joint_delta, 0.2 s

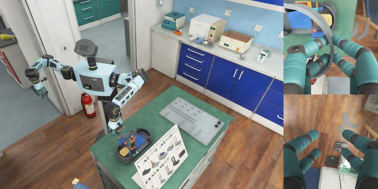R joints 87 117 -66 138 -73 103 128, 253 -401 293, 0 0 -100, 26 97 0, 37, tips 19 -27 132, 19 27 131, -19 27 131, -19 -27 131. L joints -29 133 29 93 -54 83 -8, 476 341 331, -2 3 -100, 87 -50 -3, 0, tips 18 8 131, 19 -8 131, -19 -8 131, -19 8 131. Torso joints 811. Base. Camera 1137 685 1314, -72 -19 -67, -25 97 -1

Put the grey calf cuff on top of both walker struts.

R500500500500500500500501i500500500m500500500r500500500 L498492498503501492502501t500479488i501536472m501534475r501467477 B500500500
